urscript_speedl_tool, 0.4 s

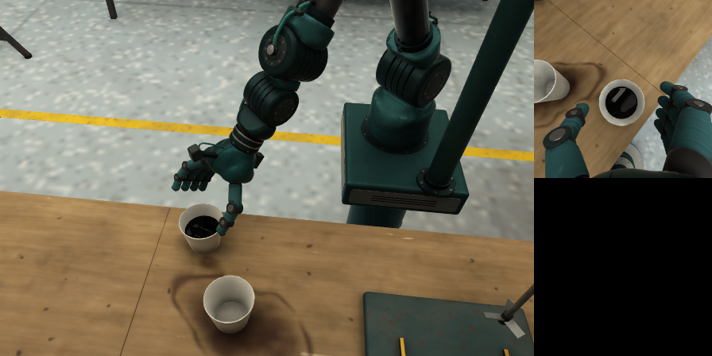R -112 655 525, -50 81 -30, -58 -5 82, 106, tips 0 -63 144, 35 61 146, 12 61 146, -12 61 146, -35 61 146. Camera 771, 1 74 67, 100 -1 0

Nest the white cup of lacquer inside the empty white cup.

speedl(in_tool([-0.011, -0.002, 0.050, 0.00, 0.00, 0.00]), a=5)
rq_move(52)
set_thumb([0.000, 0.012, 0.001])
set_index([0.000, -0.003, 0.000])
set_middle([0.000, -0.003, 0.000])
set_ring([0.000, -0.003, 0.000])
set_little([0.000, -0.003, 0.000])
